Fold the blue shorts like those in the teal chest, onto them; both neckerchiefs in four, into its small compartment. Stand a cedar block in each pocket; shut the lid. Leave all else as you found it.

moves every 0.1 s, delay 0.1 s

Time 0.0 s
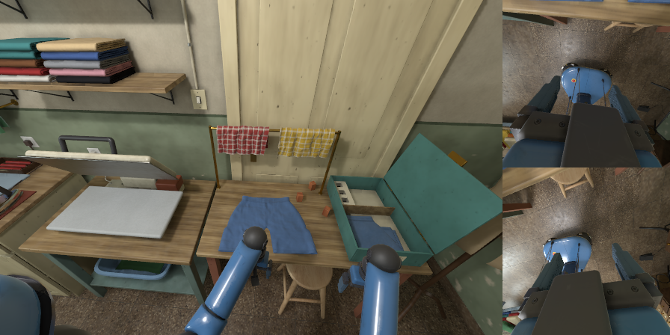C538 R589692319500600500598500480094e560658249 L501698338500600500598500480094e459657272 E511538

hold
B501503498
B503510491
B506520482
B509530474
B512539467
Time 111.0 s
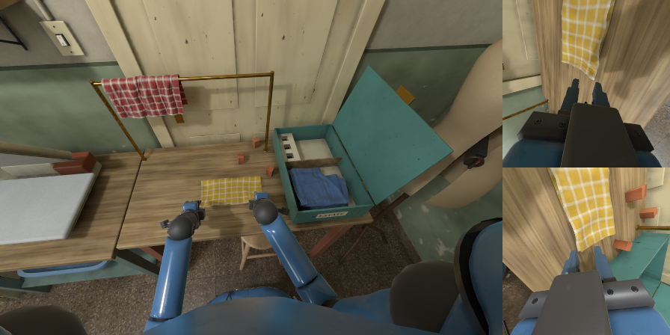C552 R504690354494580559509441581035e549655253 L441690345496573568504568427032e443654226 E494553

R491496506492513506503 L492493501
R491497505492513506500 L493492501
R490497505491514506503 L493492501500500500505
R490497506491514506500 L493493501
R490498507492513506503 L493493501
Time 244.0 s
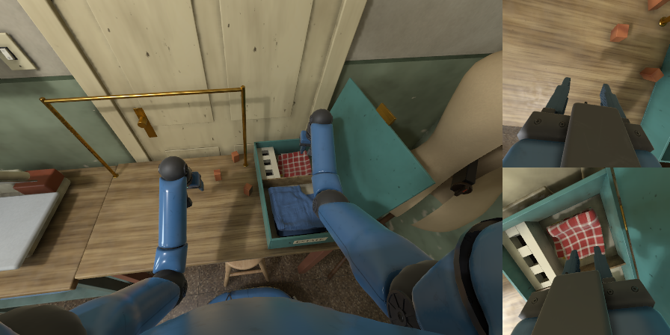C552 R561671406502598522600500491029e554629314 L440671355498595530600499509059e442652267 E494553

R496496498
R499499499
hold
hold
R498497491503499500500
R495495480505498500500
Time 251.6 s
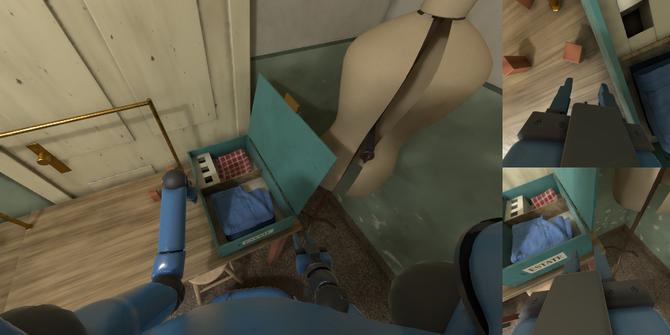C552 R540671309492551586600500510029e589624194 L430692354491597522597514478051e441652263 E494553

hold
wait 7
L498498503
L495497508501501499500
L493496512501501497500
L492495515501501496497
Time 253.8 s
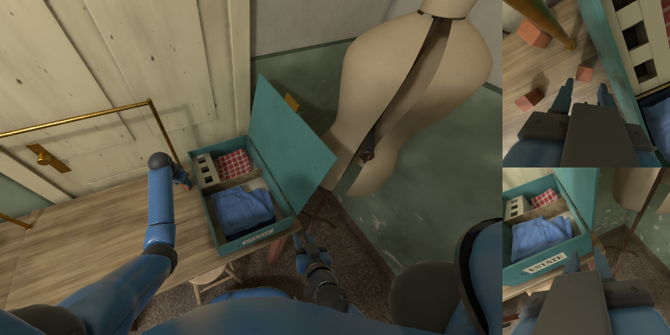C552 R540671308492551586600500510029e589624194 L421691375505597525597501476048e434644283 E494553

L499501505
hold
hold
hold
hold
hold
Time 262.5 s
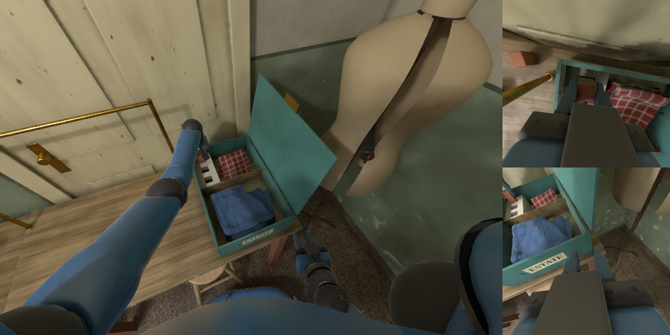C552 R540671308492551586600500510029e589624194 L436684409489596524592500539035e442615316 E494553

L500504500
L500504500
L500504500
L500504500
L500504500
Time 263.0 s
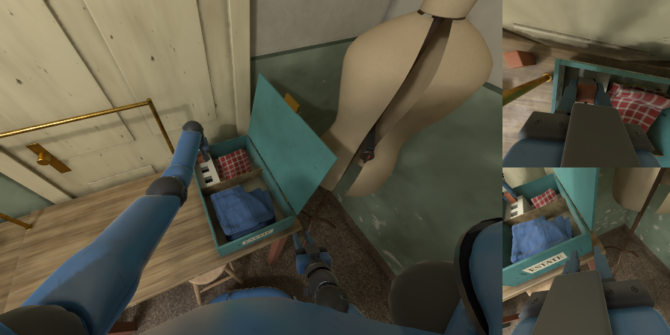C552 R540671308492551586600500510029e589624194 L436686409489596524592500539035e442614317 E494553

L500503500
L500503499
L500504500
L500504500
L501503500
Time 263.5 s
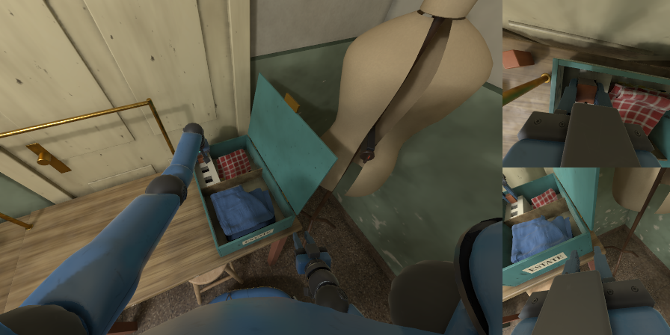C552 R540671308492551586600500510029e589624194 L436689409489596524592500539035e442613317 E494553

L501503500
L500502500
L500502500
hold
hold
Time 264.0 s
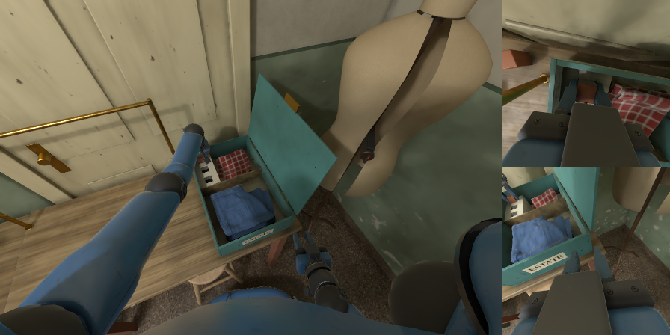C552 R540671309492551586600500510029e589624194 L436690410489596524592500539035e442612318 E494553

hold
L500502499500500500510
L500502499500500500508
hold
hold
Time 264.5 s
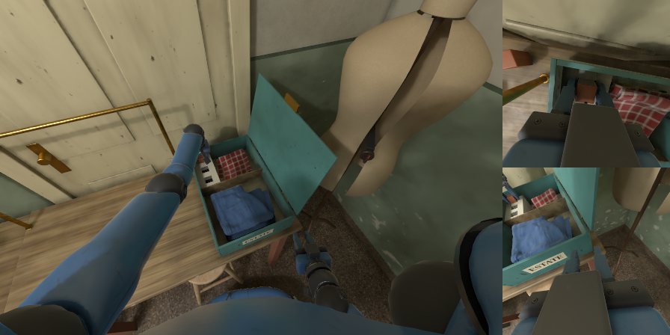C552 R540671309492551586600500510029e589624194 L436690409490596524592500539045e442612318 E494553

hold
L500501500
hold
hold
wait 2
L500498499
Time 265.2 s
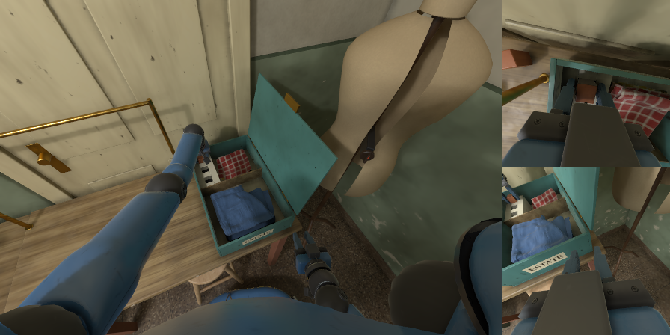C552 R540671309492551586600500510029e589624194 L436690409490596524592500539043e442612318 E494553

L500495499
L501490499
L501486498
L501486497
L501486497
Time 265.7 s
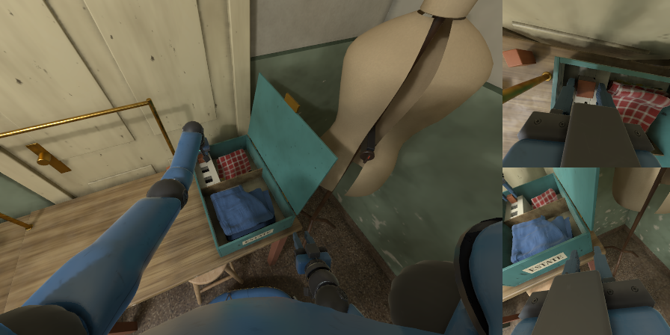C552 R540671309492551586600500510029e589624194 L436684408490596524592500539043e442617315 E494553

L501487496
L501488496
L501489497
L501492497
hold
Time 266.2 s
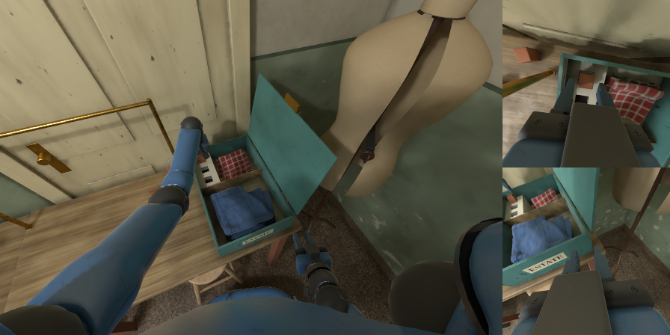C552 R540671308492551586600500510029e589624194 L437678406490596524592500539043e443620312 E494553

L500499500501500500500
hold
hold
hold
hold
L502497492
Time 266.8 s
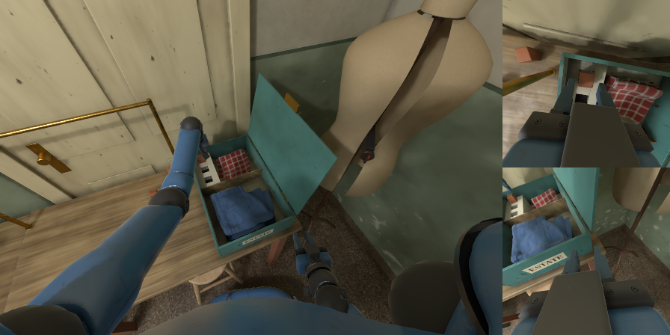C552 R540671308492551586600500510029e589624194 L437678406490596525592500539043e443621312 E494553

L504493482499500500500
L505492472
L503491466499501500503
L499494464
L495497465499499500504
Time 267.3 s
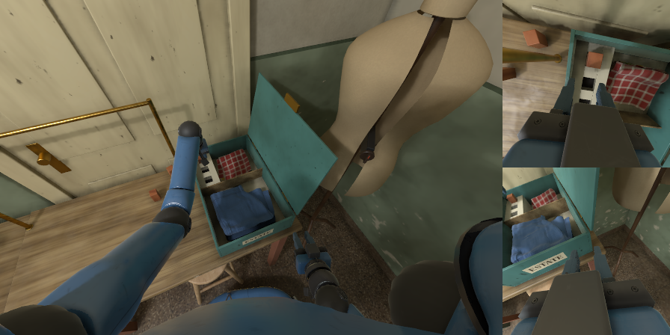C552 R540671309492551586600500510029e589624194 L438674392490596524592500538046e443634299 E494553

L489499464498498500500
L483500464
L478501468498499499500
L474501473498498499500
L470503480
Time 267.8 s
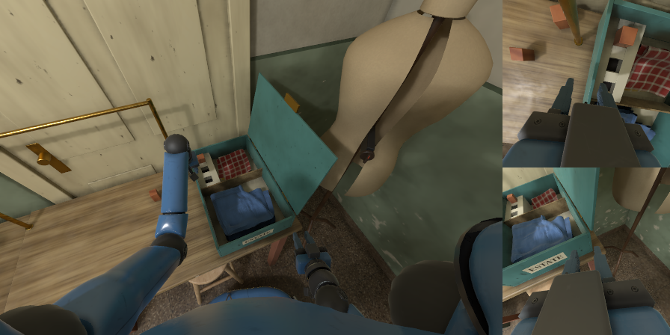C552 R540671309492551586600500510029e589624194 L429674374490597522591500541047e439643286 E494553

L468506485499498500503
L466509486498497500500
L465512487498497499500
L466514487499497499500
L467515488499497500500
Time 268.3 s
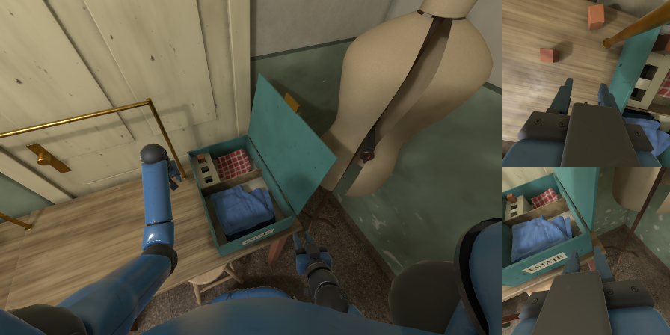C552 R540671308492551586600500510029e589624194 L410679366491598519589500545050e433646280 E494553

L467515491499498500500
L467515494499498500500
L467516497
L468517500500499500500
L474514501500499500500
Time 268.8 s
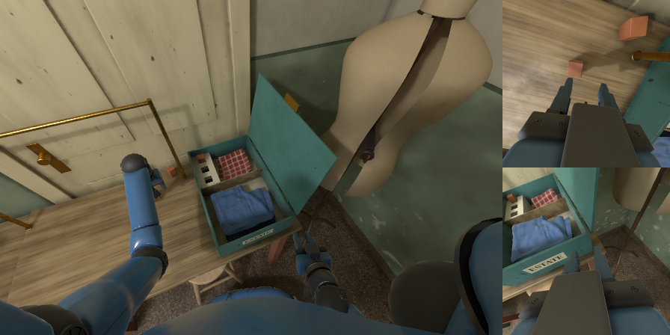C552 R540671308492551586600500510029e589624194 L392688363491598517588500548050e427645280 E494553

L482510501
L490505501500499501500
L497501500
hold
hold
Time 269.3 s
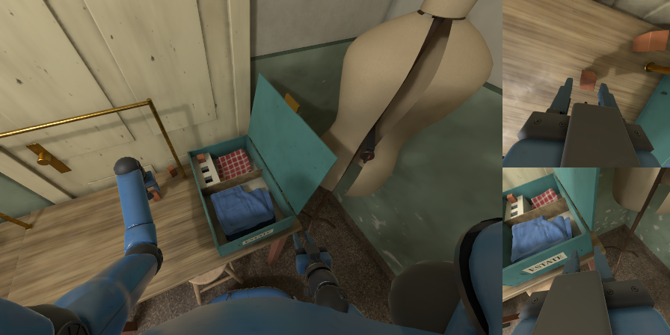C552 R540671309492551586600500510029e589624194 L387691363490598517587501549050e425644281 E494553

hold
hold
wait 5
L500502500
L500505501
L500507502
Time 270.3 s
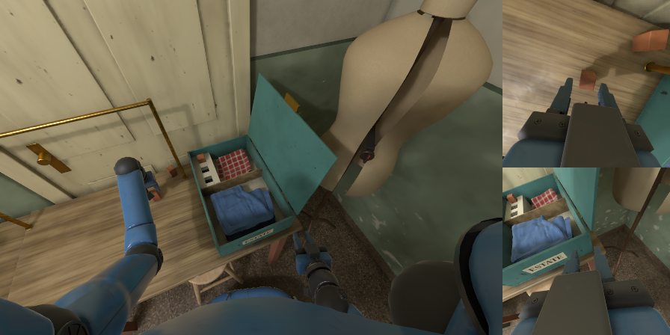C552 R540671309492551586600500510029e589624194 L387692363490598517587501549050e425644281 E494553

L499508503
L499510502500501499500
L499510502
L500510502
L500509502
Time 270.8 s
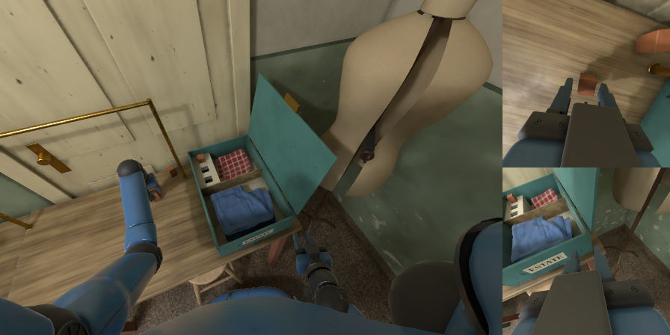C552 R540671308492551586600500510029e589624194 L386697365491598517588500548050e424643282 E494553

L500508502
L499505502
hold
L500500500
hold
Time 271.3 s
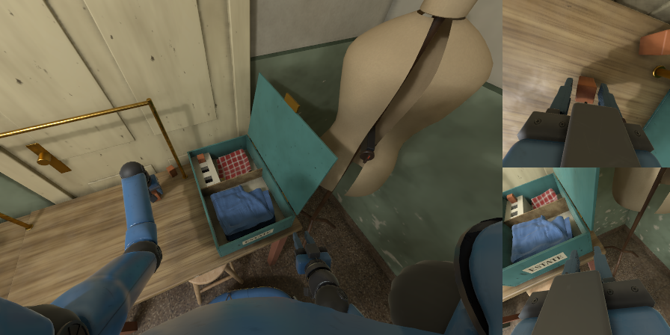C552 R540671309492551586600500510029e589624194 L386700366491598517587500548050e424643283 E494553

hold
L500500500500500500460
L500500500500500500460
L500499500500500500460
hold
L500500500500500500460
L500500500500500500468
hold
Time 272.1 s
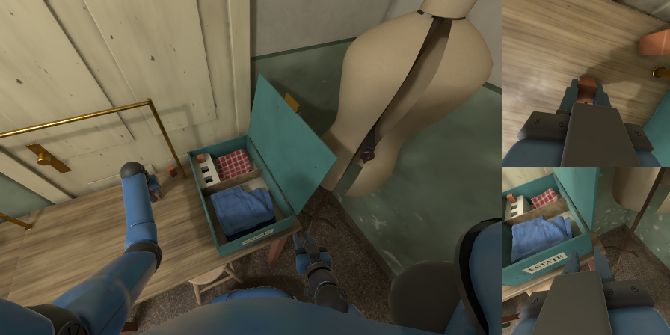C552 R540671309492551586600500510029e589624194 L386700366491598517587500548031e424643283 E494553

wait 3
L500493499
L501485499501500500500
L503477499
L506473498
L511473498500501500500
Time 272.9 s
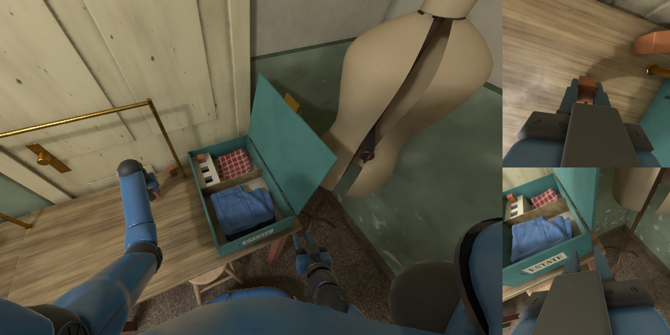C552 R540671308492551586600500510029e589624194 L387693365491598518588499548031e425644282 E494553

L515475499
L520477501500501500500
L525479502
L529482503499501500500
L531484504
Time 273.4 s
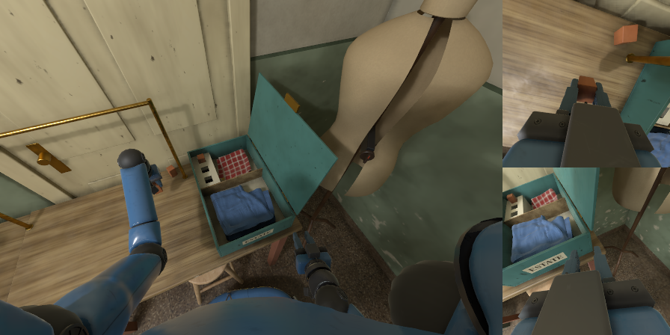C552 R540671309492551586600500510029e589624194 L398680365491598518588500547031e429644282 E494553

L530487505500502500500
L529489505
L529491506500502500500
L529492507
L530493507500502499500
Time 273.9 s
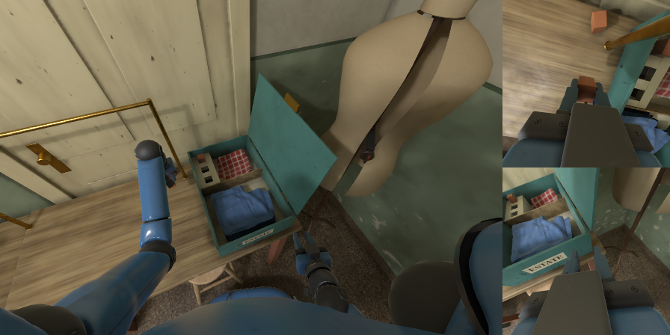C552 R540671309492551586600500510029e589624194 L415674368491598518590500544031e435644284 E494553

L531494508
L531496509500502500500
L530497510500502500500
L531499511500502500500
L531501512500502500500
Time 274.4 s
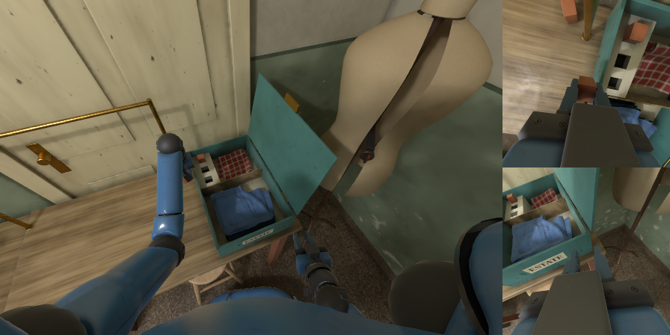C552 R540671309492551586600500510029e589624194 L432671373492598518591500541031e441642288 E494553

L531504513501502499500
L529506513501502499500
L522512509
L515516506
L509518504
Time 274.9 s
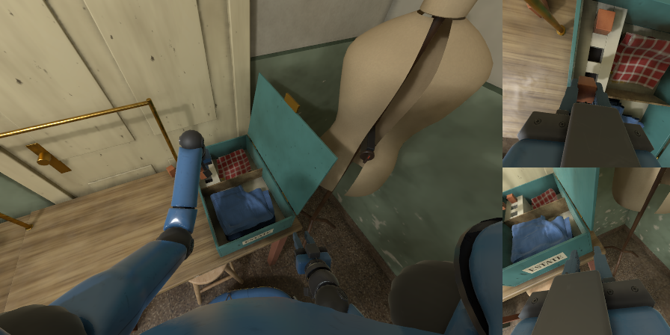C552 R540671308492551586600500510029e589624194 L446676379492598519592500539031e446640291 E494553

L504517502
L501511500
hold
hold
L500499500
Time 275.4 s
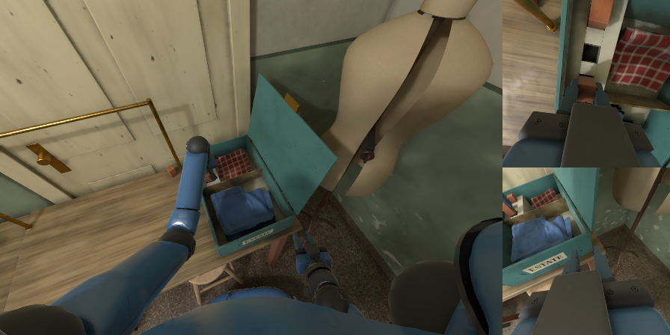C552 R540671309492551586600500510029e589624194 L448681380493598519592499538031e446640291 E494553

hold
hold
hold
L500499501
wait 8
L500500500
L500501499
L500502499499500501500
